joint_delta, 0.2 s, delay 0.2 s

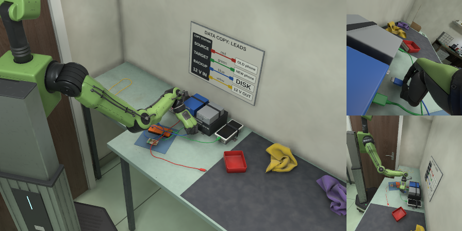R joints 16 38 66 -97 113, 400 -575 22, 6 -6 -100, -60 -80 1, 0, tips 16 38 106, 19 51 108, 7 45 62, -10 44 55. Torso joints 760. Base. Camera -965 -794 1305, 74 17 -65, 23 -97 1

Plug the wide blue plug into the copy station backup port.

R541497447507479501t503511494i502490493m500500500r500500500 B500500500
